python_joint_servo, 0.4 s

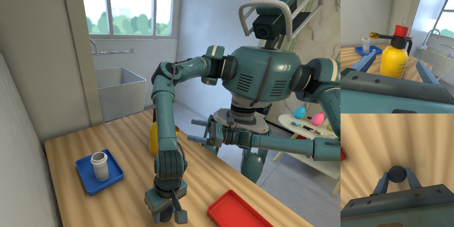R joints 92 24 -125 57 -68 63 -27, 589 -231 31, -1 0 -100, 82 -58 0, 46. L joints 71 8 -115 106 -66 -30 -48, 293 -227 152, 9 -100 0, -100 -9 0, 110. Torso joints 432. Base. Camera 851 -161 534, -83 -25 -50, -33 94 7
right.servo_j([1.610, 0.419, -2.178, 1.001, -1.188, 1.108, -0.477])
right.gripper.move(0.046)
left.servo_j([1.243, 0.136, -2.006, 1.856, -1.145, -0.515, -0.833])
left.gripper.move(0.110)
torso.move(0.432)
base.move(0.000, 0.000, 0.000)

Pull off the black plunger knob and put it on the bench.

right.servo_j([1.586, 0.411, -2.177, 0.978, -1.190, 1.093, -0.481])
right.gripper.move(0.036)
left.servo_j([1.247, 0.136, -2.005, 1.856, -1.140, -0.513, -0.832])
